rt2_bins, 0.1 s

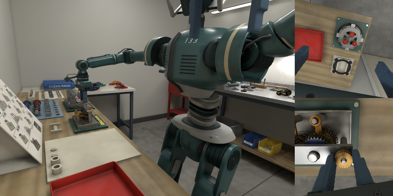R 367 -548 118, 0 0 -100, 23 -97 0, 27. L 289 300 433, 0 0 -100, 0 100 0, 110. Base. Camera 564 515 379, -50 -83 -23, -86 51 3

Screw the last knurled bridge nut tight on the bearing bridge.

0 128 128 128 128 128 128 158 128 128 128 128 128 128 0 128 128 128
